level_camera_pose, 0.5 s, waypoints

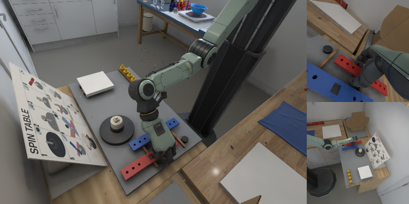R 87 560 285, 0 100 -1, 59 -1 -80, 53, tips 20 20 149, 31 92 150, 8 92 150, -13 48 80. Base. Camera 606, 8 71 70, 99 -11 0
R522640321500600499559499420053t500500500i500500500m500500500r500500500 B500500500

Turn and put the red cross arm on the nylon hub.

R522640321500600499559499419022t500514498i500490499m500490499r500500499
